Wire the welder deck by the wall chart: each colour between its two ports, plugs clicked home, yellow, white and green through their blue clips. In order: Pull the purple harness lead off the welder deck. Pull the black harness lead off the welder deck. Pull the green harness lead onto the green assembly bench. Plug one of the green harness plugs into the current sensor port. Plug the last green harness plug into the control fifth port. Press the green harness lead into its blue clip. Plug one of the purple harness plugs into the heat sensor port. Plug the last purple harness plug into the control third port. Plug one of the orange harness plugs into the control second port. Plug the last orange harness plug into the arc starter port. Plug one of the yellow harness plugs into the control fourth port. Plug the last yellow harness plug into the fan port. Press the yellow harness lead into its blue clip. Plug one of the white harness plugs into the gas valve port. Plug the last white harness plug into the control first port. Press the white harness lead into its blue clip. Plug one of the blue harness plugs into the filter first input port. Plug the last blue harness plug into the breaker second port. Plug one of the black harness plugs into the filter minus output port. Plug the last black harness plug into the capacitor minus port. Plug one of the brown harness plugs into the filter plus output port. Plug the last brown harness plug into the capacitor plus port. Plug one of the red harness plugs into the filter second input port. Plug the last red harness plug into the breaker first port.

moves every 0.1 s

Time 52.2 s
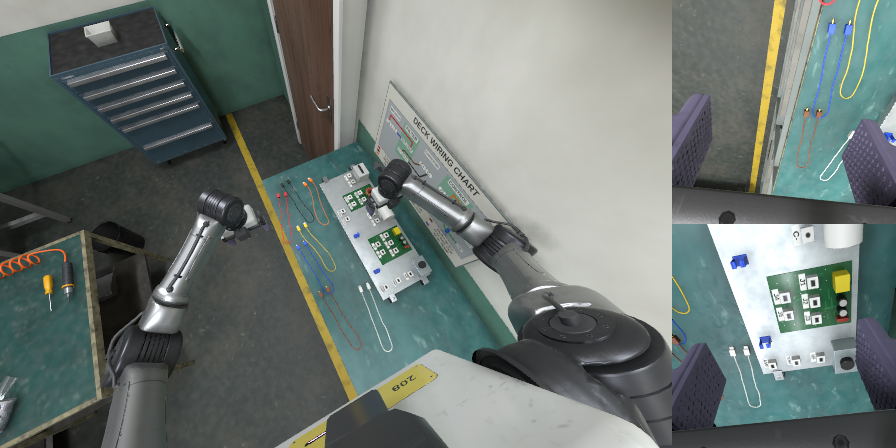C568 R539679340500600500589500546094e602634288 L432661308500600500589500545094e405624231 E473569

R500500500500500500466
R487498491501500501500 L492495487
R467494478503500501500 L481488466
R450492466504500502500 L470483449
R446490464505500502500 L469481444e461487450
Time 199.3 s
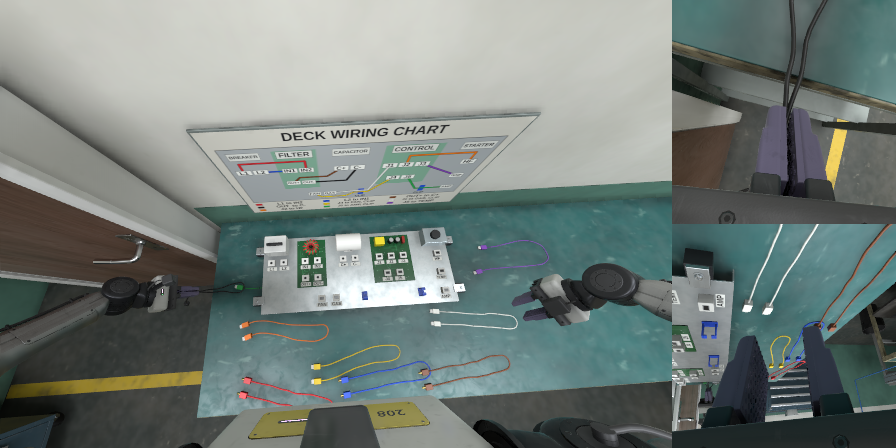C569 R617655248456587477547500412028e650550212 L387688265563577510515500401003e350585214 E496569

L475500492500497500500
L478499494
L483500495500498501500
L491500498
L497500499
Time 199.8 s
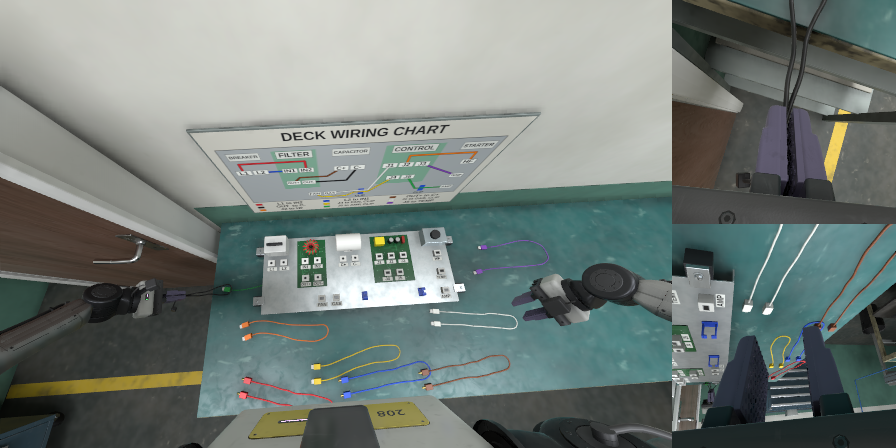C569 R617655248456587477547500412028e650550212 L377688262562577513519501402003e349584211 E496569

hold
hold
hold
hold
hold
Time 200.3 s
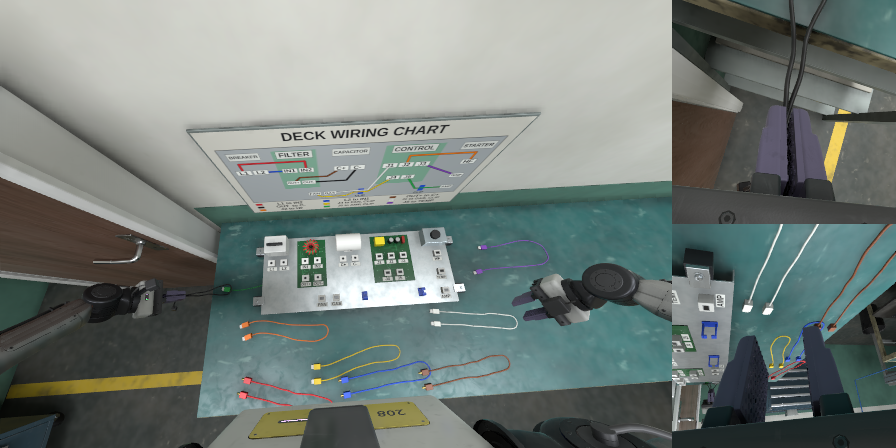C569 R617655248456587477547500412028e650550212 L377688262562577513519501402003e349583211 E496569

hold
hold
L503499501
L506498501
L509497502
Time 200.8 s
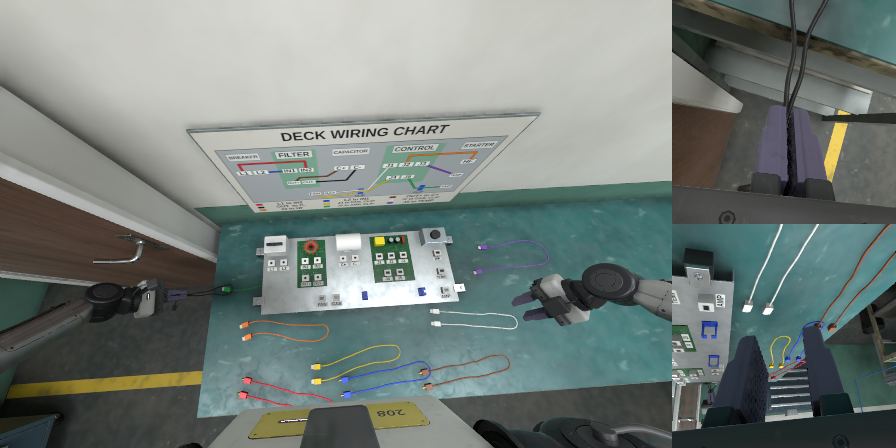C569 R617655248456587477547500412028e650550212 L379687263562577512519501402003e349583211 E496569

L510496502500500499500
L509496502
L508496502
hold
hold
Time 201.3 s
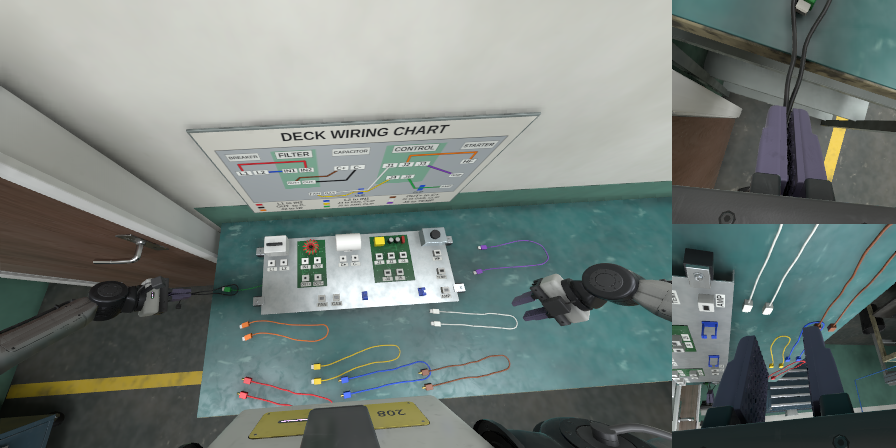C569 R617655248456587477547500412028e650550212 L383686263563577512519500402003e349583211 E496569

L500500500
hold
hold
R500498500 L500498500e500497503
R500493500e500493500 L500493500e500491503
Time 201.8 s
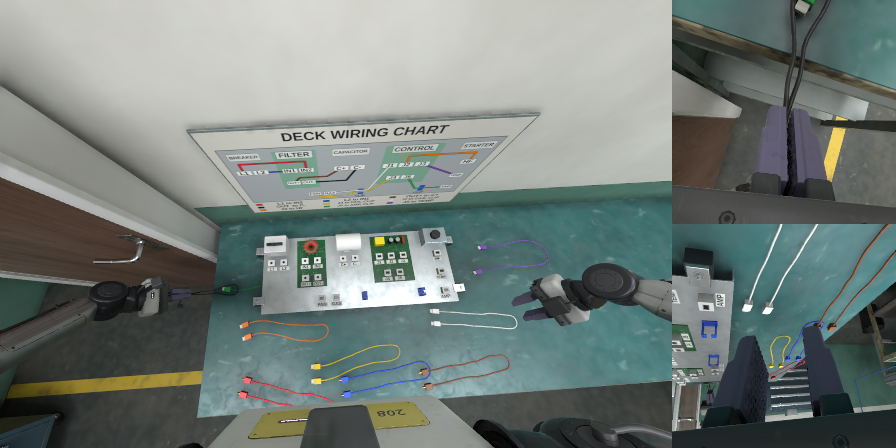C569 R617655248456587477547500412028e650550212 L383685263563577512519500402003e349583211 E496569

R500486500e500486500 L500486500e500485501
R500479500e500479500 L500480500e500480500
R500474500e499474499 L500474499e499475499
R500474500e499475499 L500473500e499475497
R500477500e500478499 L500477500e500479498
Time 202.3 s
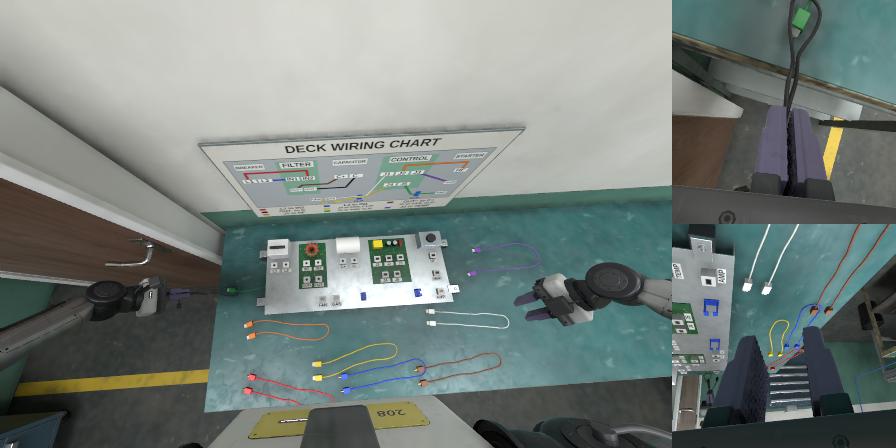C568 R620653251456587476548500412028e654547215 L386683264563577513520501402003e352580211 E496569

R500477500e500477500 L500478499e500478500
R500478500e500478500 L500478501e500478501
R500479500e500479500 L500478501e500479500
R500480500e500480500 L500480500e500480500
R500481500e500481500 L500481500e500481500
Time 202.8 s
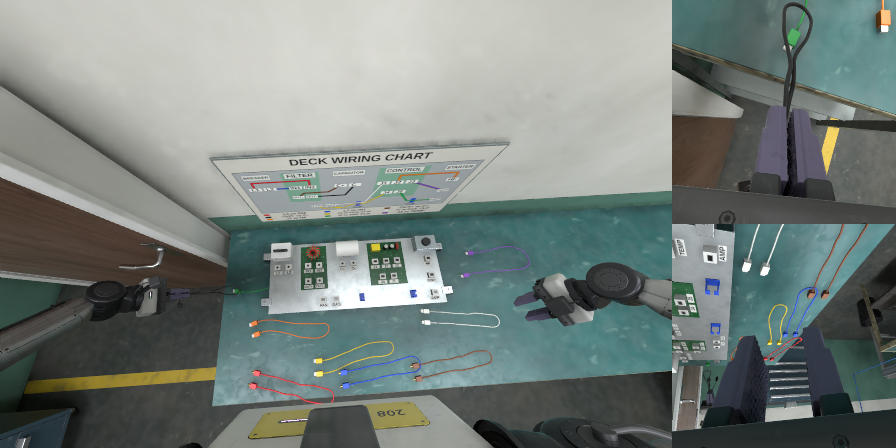C569 R620650249456587476548500412028e654545213 L386680261563577513520500402003e352578208 E496569

R500482500e500482500 L500482500e500482500
R500482500e500482500 L500481500e500481500
R500482500e500482500 L500482500e500482501
R500483500e500483500 L500483500e500483501
R500487500e501486501 L500488500e501486502
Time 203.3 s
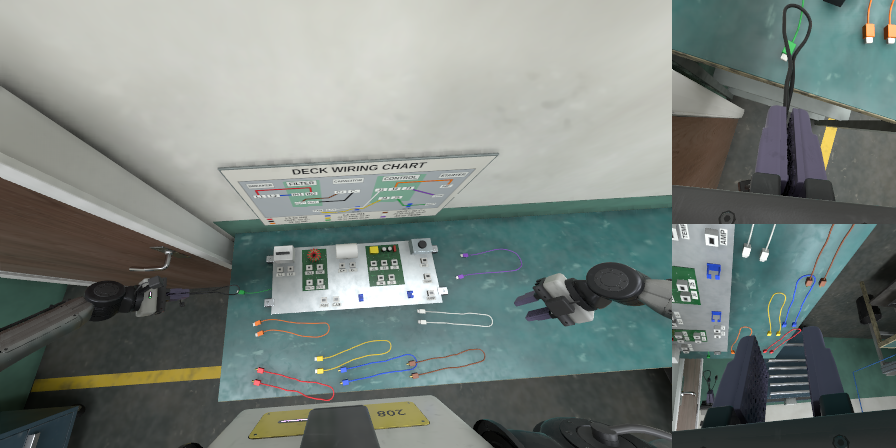C568 R618654254457587475550500413028e652548218 L383684262562577514522500402003e350581208 E496569

R500493500e501493503 L500493500e501491503
Re501498500
hold
hold
hold
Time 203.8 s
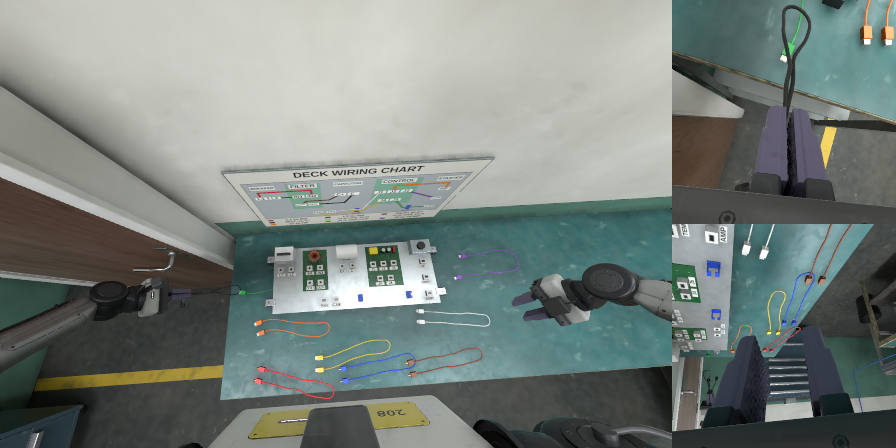C570 R619657250456587476548500413028e653552214 L385687261563577514521500402003e352584209 E496569

L500500500
R500500500
hold
hold
L505499490500502502500
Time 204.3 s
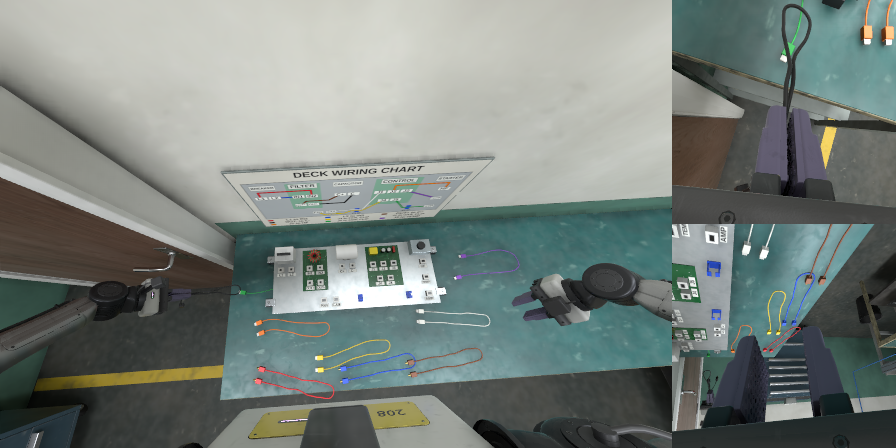C570 R619657250456587476548500413028e653552214 L385687261562577513521500402003e352584209 E496569

L511500478499504503500
L518501464499506504500
L524502457499508505500
L531503452499509506500
L536504452499508505500
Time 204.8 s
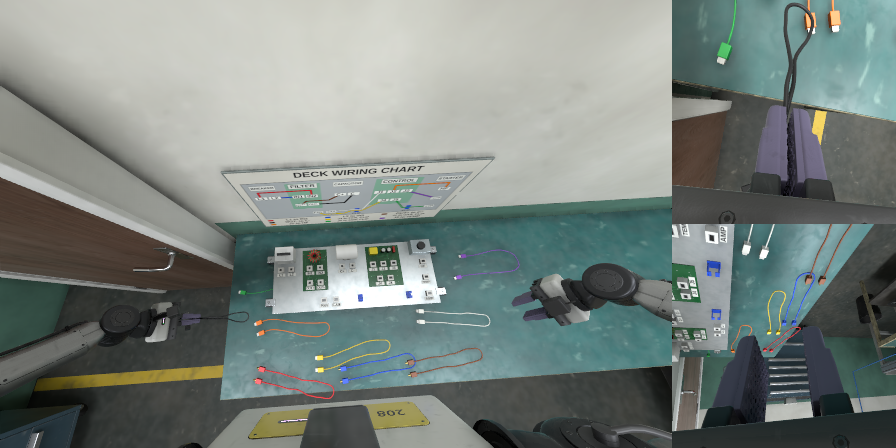C570 R619657250456587476548500413028e653552214 L397688240556583505508500400003e351580203 E496569

L538505457500507504500
L538506463500506503500
L536507470500504503500
L532507475499503502500
L529507479500503502500
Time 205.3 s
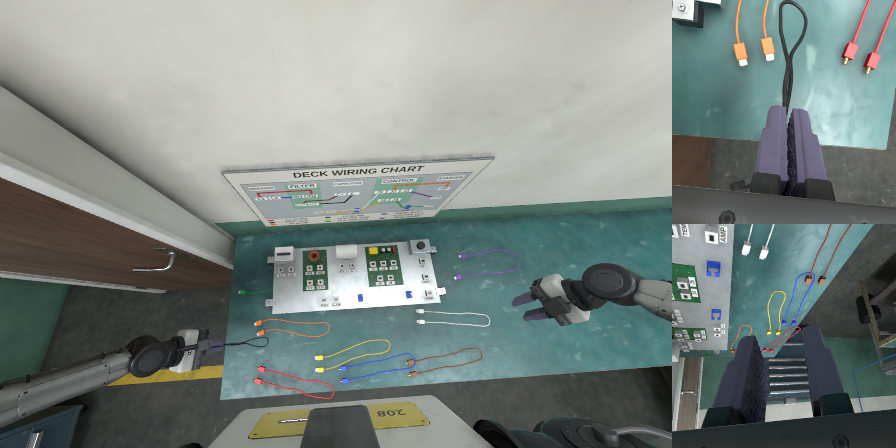C570 R619657250456587476548500413028e653552214 L414691224552585500500500400003e351583203 E496569

L529508481500503502500e503518501
L534512482e506527499
L538516482500502501500e509535498
L539521488e512541498
L537527493500501501500
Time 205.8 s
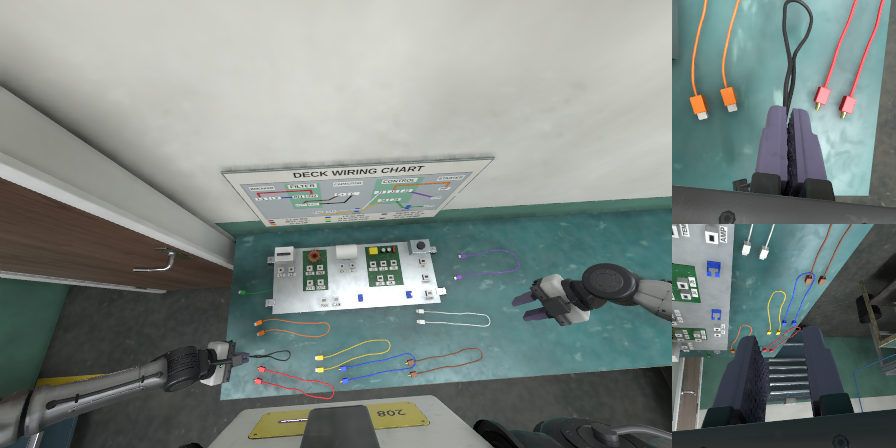C570 R619657250456587476548500413028e653552214 L433700215550586498496500400003e355598203 E496569

L530532498
L521534500
L511533500
L504532500
L500528500
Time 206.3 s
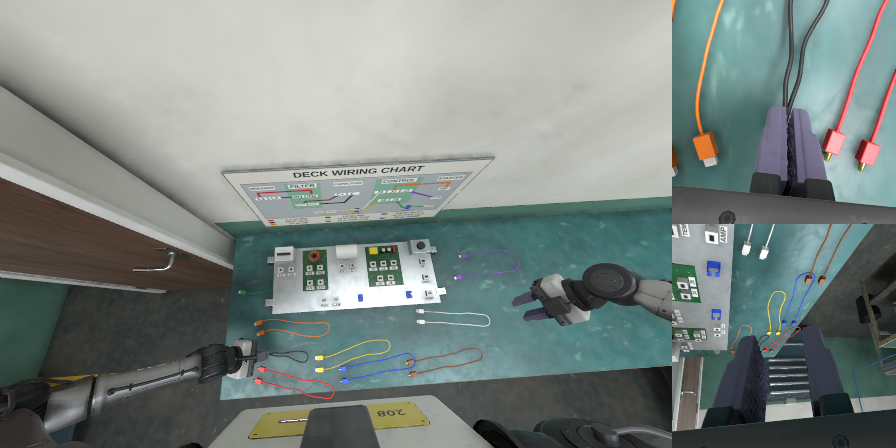C570 R619657250456587476548500413028e653551214 L441716215550586498496500400003e363616204 E496569

L500523501
L500518500
L500513500
L499507500
hold
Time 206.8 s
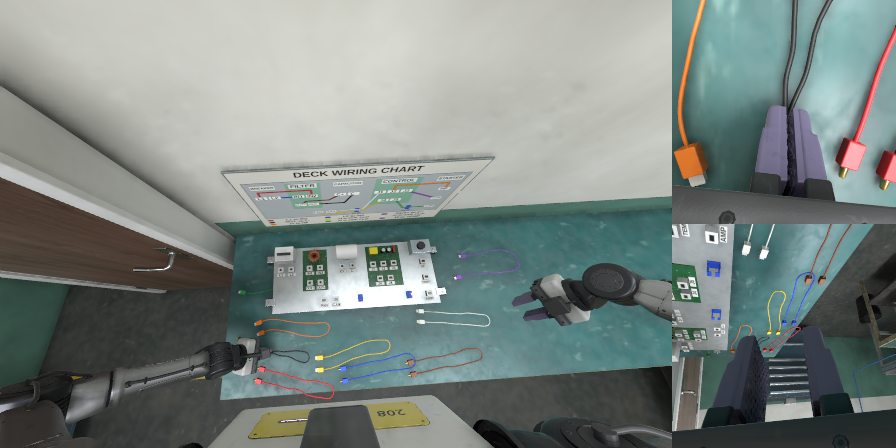C570 R619657250456587476548500413028e653551214 L441724215550587498496500400003e367621206 E496569

L500500500
hold
hold
hold
L500500500500500500521
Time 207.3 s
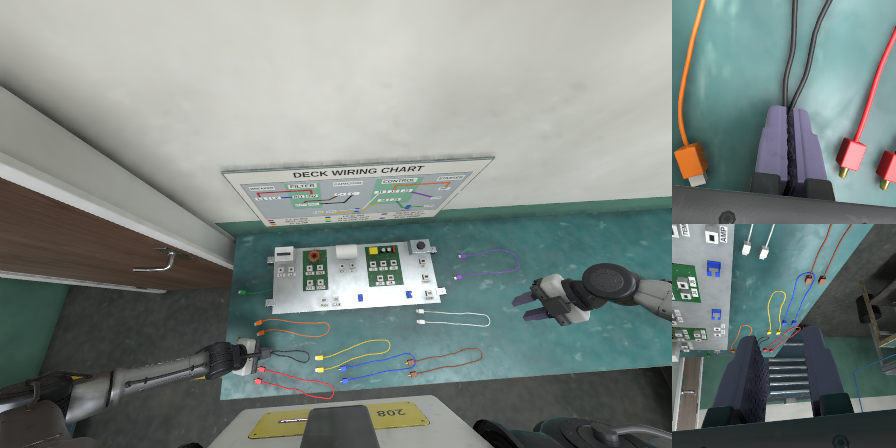C570 R619657250456587476548500413028e653551214 L441724215550587498496500400003e367621206 E496569

hold
hold
hold
hold
hold
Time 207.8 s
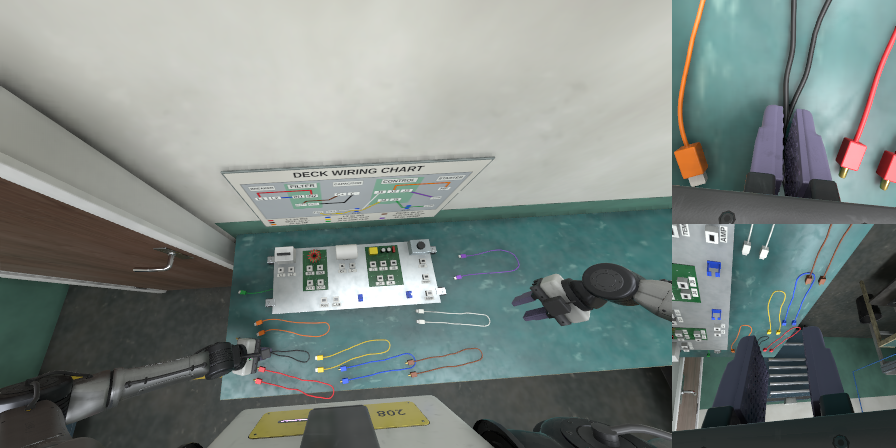C570 R619657250456587476548500413028e653551214 L441724215550587498496500400007e367621206 E496569

hold
hold
hold
hold
hold
